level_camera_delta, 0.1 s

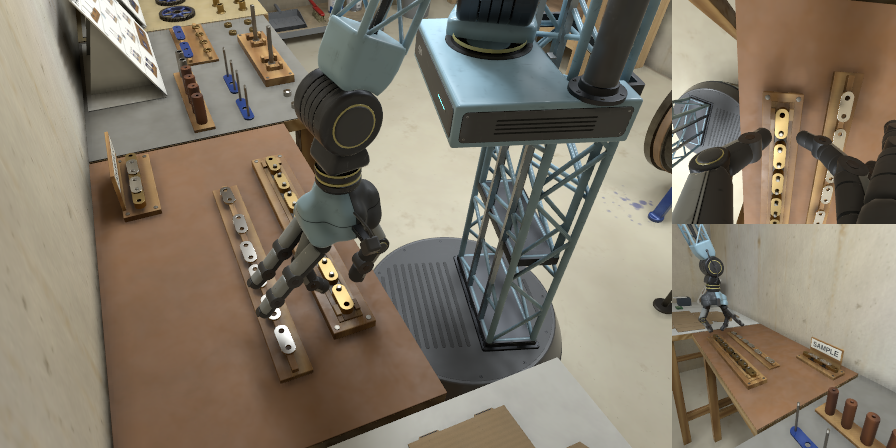R 1 595 535, 0 100 -3, -92 -1 -39, 32, tips 0 -29 176, 30 125 157, 0 27 178, -30 121 161. Camera 672, 0 67 74, 100 1 0

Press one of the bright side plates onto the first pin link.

R500500500500500500582t500450503i500500500m500549503r500504496
